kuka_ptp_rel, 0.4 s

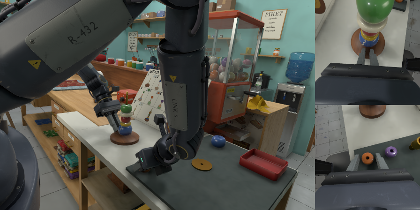R joints 19 44 0 110 46 37 39, 440 -148 25, 12 70 -71, 99 -16 0, 50. L joints 21 48 12 99 23 32 -111, 506 130 34, 14 -63 -76, -98 -21 0, 13. Torso joints 559. Base. Camera 103 -543 355, 66 71 -26, 75 -66 9

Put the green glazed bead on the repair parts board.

R: PTP_REL {A1 -7.87, A2 -5.72, A3 -0.73, A4 0.48, A5 -1.07, A6 1.44, A7 9.75}
R: GRIP(53.0)
L: GRIP(12.7)
